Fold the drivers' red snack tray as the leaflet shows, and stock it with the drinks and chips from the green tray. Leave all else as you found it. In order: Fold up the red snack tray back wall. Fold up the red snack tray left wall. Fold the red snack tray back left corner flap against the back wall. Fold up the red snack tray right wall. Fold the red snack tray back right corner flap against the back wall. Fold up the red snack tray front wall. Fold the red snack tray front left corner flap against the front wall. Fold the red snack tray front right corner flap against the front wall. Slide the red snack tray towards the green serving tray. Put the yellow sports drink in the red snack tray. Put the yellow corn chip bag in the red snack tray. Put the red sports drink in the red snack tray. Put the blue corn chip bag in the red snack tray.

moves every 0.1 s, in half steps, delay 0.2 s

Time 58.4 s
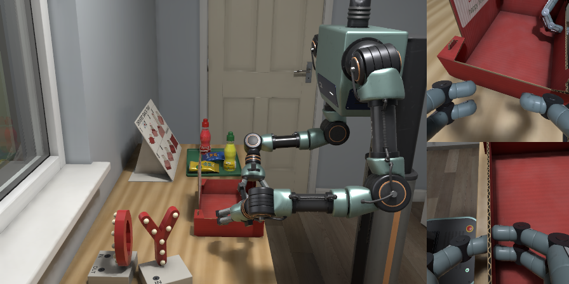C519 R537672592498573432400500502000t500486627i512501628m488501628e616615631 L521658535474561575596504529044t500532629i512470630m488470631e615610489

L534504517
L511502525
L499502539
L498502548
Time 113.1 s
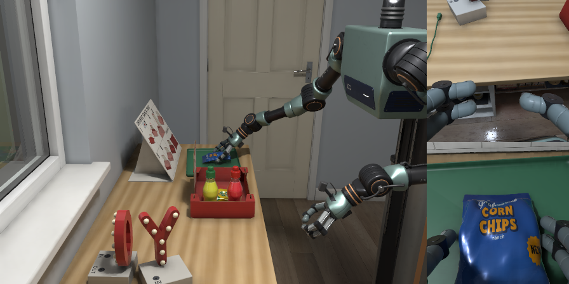C519 R505674716429571496495500600098t500442645i512557647m488556646e605594682 L564649510425565507512504599044t500531629i512470630m488470631e686593506

Rt500513500i500488500m500487500
Ri500488500m500487500
Ri500488500m500487500
Rt500504500i500488500m500495500
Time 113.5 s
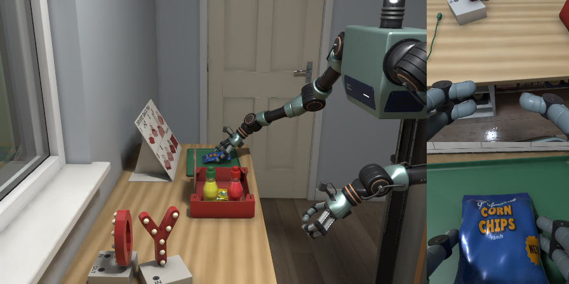C519 R505674716429571496495500600078t500452645i512548647m488547646e606594682 L565649510425565507512504599044t500531629i512470630m488470631e686593506

Rt500504500i500495500m500495500
Rt500506500i500495500m500495500
Rt500508500i500496500
Rt500502500i500494500m500495500
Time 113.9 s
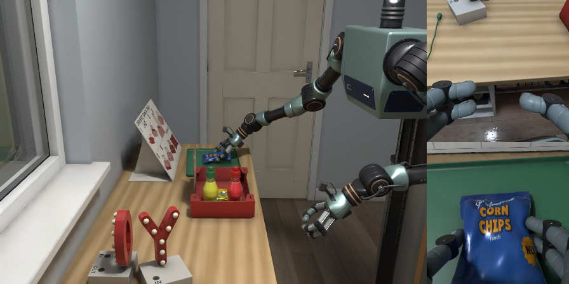C519 R505674716429571496495500600067t500456646i512540647m488540646e606594682 L565649510425565507512504599044t500531629i512470630m488470631e686593506

Rt500506499i500490499m500492499
R501496498t500510499i500488499m500489499
R501484498t500511499i500489499m500490499
R502470497i500492499m500492499
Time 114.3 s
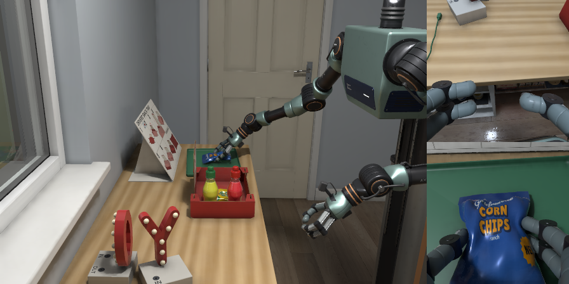C519 R505674716429571496495500600057t500460645i512534647m488535646e606594682 L565649510425565507512504599044t500531629i512470630m488470631e686593506

R503450492i500494499m500493499
R504438481m500495500
R506442450t500502500i500497500
R509454418t500501500i500498500
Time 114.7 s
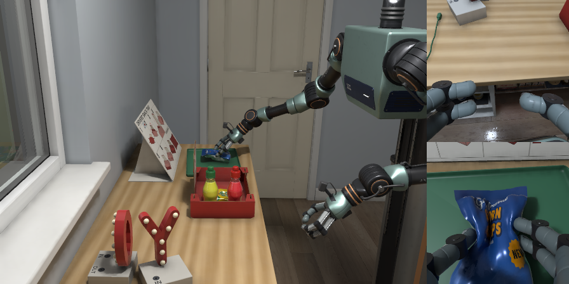C519 R505665715429571496495500600042t500467645i512526646m488527646e612590687 L564649510425565507512504599044t500531629i512470630m488470631e686593506

R513466399m500498500
R515468396500502500500t500501500i500499500m500499500
R520468396500504500500
R522468396t500501500
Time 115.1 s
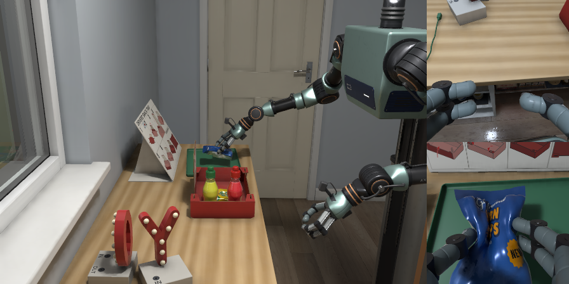C519 R508658697429571497495499600042t500467645i512525646m488527646e622587690 L565649510425565507512504599044t500531629i512470630m488470631e686593506

R521470395499504502500t500501500i500500501
R518472398499504502500m500499500
R517474397498506499500t500501500
R512474396498508499500
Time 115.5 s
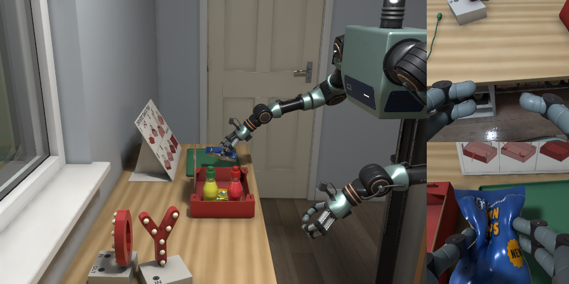C519 R511653678429570499498499600043t500466645i512526647m488527646e628589689 L565649510425565507512504599044t500531629i512470630m488470631e686593506

R505478396500508500500t500501500
R496482394500508500500
R486490395500510500500t500501500
R478496396500510500500
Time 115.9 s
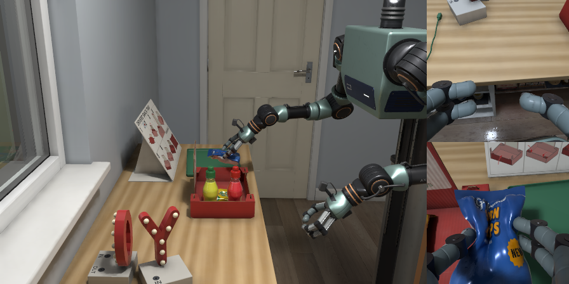C519 R513648654429571503504500600044t500466646i512526647m488528647e632604670 L565649510425565507512504599044t500531629i512470630m488470631e686593507

R477502415500510500500
R481502440
R489502470500504500500
R497500490
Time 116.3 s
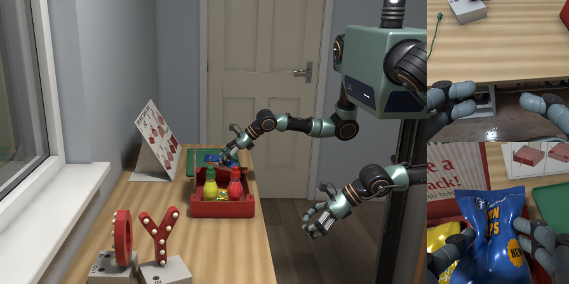C519 R509648638429570508510500599044t500466646i512526647m488528647e629614646 L565649510425565507512504599044t500531629i512470630m488470631e686593507

hold
hold
hold
hold
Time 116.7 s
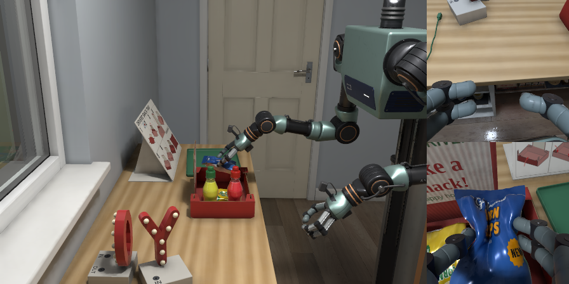C519 R508648636429570508511500599044t500466646i512526647m488528647e628615639 L565649510425565507512504599044t500531629i512470630m488470631e686593506

hold
hold
hold
hold
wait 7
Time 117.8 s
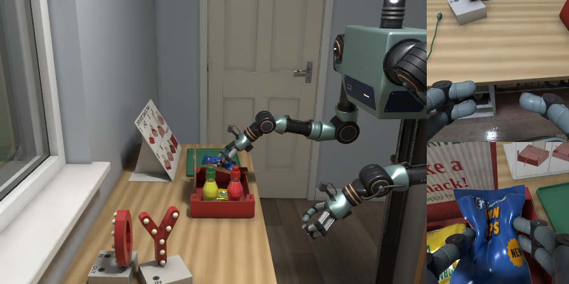C519 R508648636429570508511500599044t500466646i512526647m488528647e628615639 L565649510425565507512504599044t500531629i512470630m488470631e686593506

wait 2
R489504502
R479514502
R480536503
R492558501
R500568500
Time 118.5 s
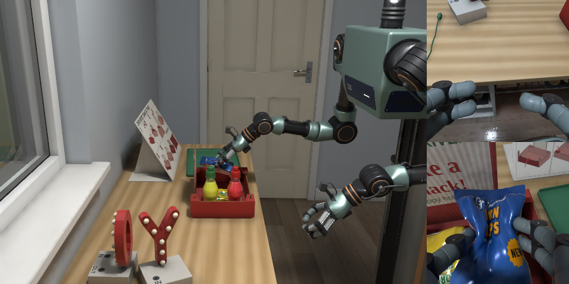C519 R505652636429570508511500599044t500466646i512526647m488528647e625615639 L565649510425565507512504599044t500531629i512470630m488470631e686593506

R503570500
R503564500
R500556500
R500538500
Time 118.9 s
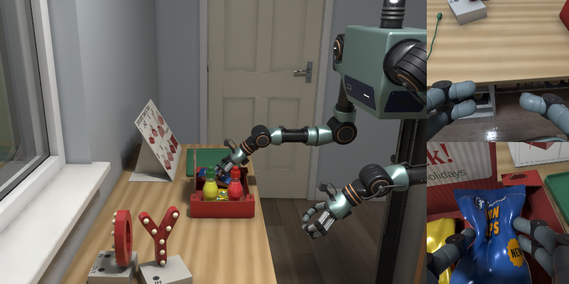C519 R504666636430570508511500599044t500466646i512526647m488528647e624616637 L565649510425565507512504599044t500531629i512470630m488470631e686593506

R502524501
R503514500
R503510500t500501500m500499500
Rt500496500i500506500m500505501
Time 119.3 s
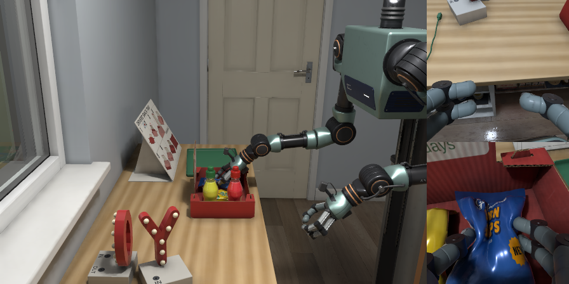C519 R504672636429570508511500599044t500466646i512526647m488528647e624616636 L565649510425565507512504599044t500531629i512470630m488470631e686593506

Rt500487500i500518500m500517501
Rt500481500i500526500m500524500
Rt500484500i500523499m500520499
Ri500513499
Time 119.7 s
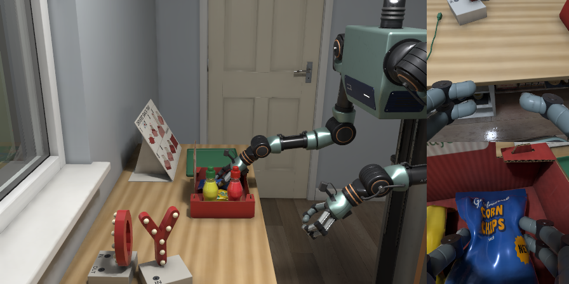C519 R504673636429570508511500599071t500454646i512542648m488542648e623616636 L565649510425565507512504599044t500531629i512470630m488470631e686593506

hold
Rt500499500
hold
hold
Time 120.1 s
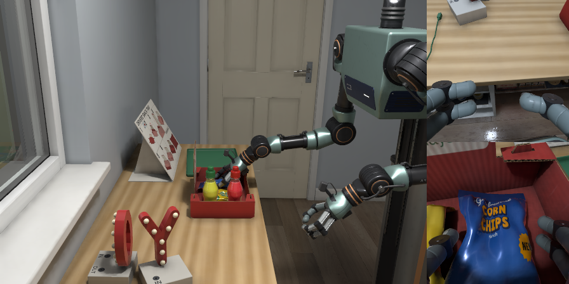C519 R504673636429570508511500599092t500445646i512554647m488553647e623616636 L565649510425565507512504599044t500531629i512470630m488470631e686593506

hold
R506486499
R508468499
R516450499
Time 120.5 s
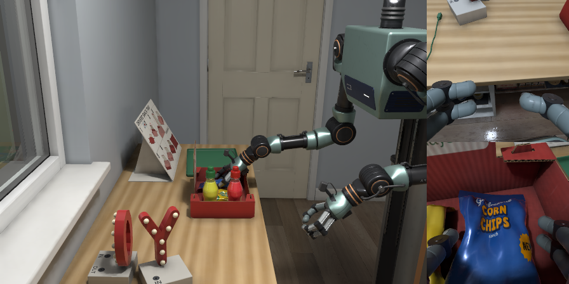C519 R505672636429570508511500599092t500445646i512554647m488554647e624616636 L565649510425565507512504599044t500531629i512470630m488470631e686593506

R521436498500498500500
R532432493500496500500
R544434487500492503500
R565446477500484503500
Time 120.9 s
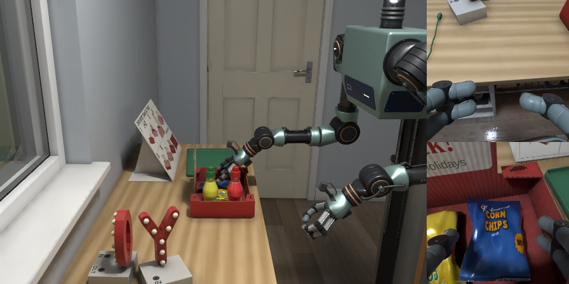C519 R509660635429570507510500599092t500445646i512554647m488554647e629615638 L565649510425565507512504599044t500531629i512470630m488470631e686593506

R582460470502480504500
R592474467502478504500
R596480465502478504500
R598484466502478504500
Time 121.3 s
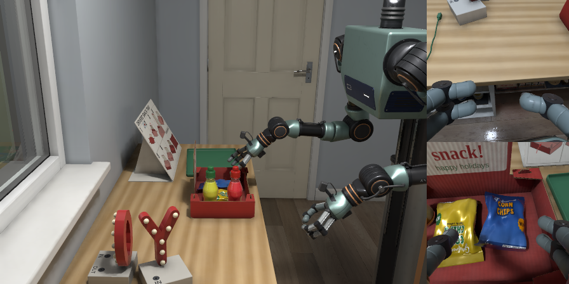C519 R522652631428569501500499600093t500445646i512554647m488554647e641613639 L565649510425565507512504599044t500531629i512470630m488470631e686593506

R594488468499480504500
R596494472499480504500
R592496477500480503500
R579500482500484503500
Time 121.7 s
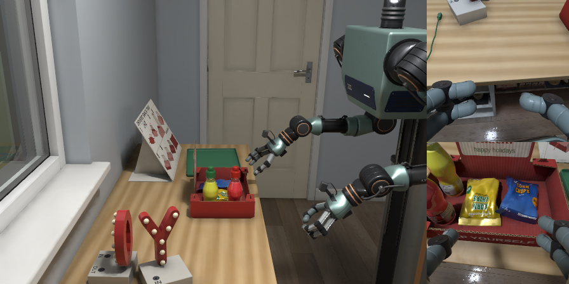C519 R544649623426567489483497599093t500445646i512554647m488554647e666602639 L565649510425565507512504599044t500531629i512470630m488470631e686593506

R557500489500488503500
R531502495
R508500499500496500500
hold
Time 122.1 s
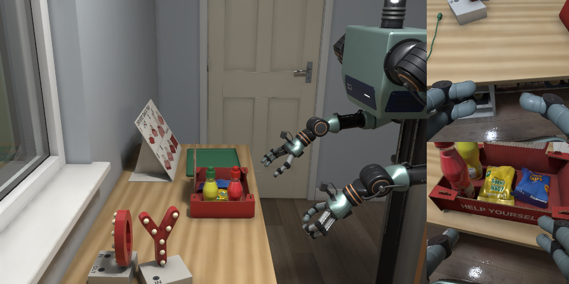C519 R557649620426566483475496597093t500445646i512554647m488554647e676594639 L565649510425565507512504599044t500531629i512470630m488470631e686593506

hold
hold
hold
hold
R497502500
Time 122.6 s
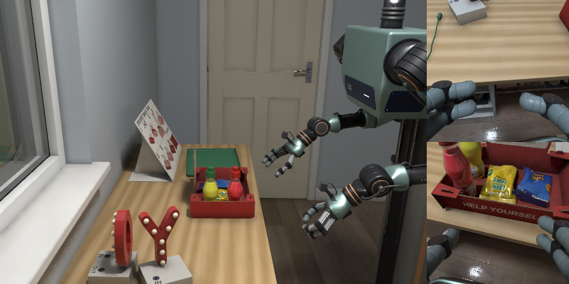C519 R557649620427566482474497596093t500445646i512554647m488554647e677593640 L565649510425565507512504599044t500531629i512470630m488470631e686593506

hold
hold
hold
hold
hold
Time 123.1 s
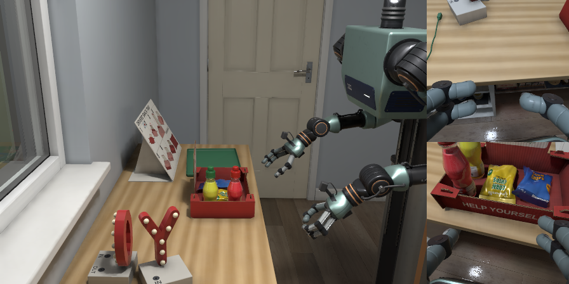C519 R557649620427566482474497596093t500445646i512554647m488554647e676594641 L565649510425565507512504599044t500531629i512470630m488470631e686593506

hold
hold
hold
hold
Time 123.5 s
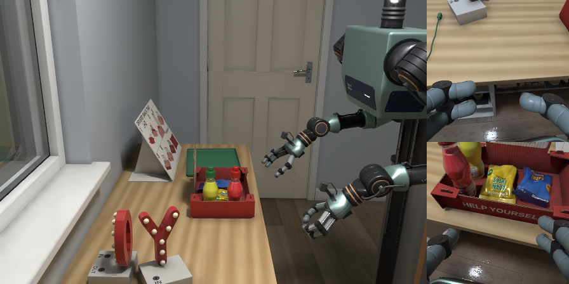C519 R557649620427566482474497596093t500445646i512554647m488554647e676594641 L565649510425565507512504599044t500531629i512470630m488470631e686593506

hold
hold
hold
hold
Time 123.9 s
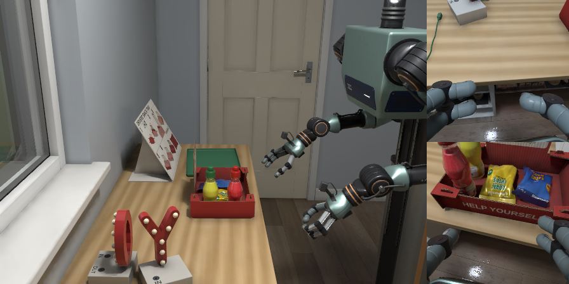C519 R557649620427566482474497596093t500445646i512554647m488554647e676594641 L565649510425565507512504599044t500531629i512470630m488470631e686593506

done
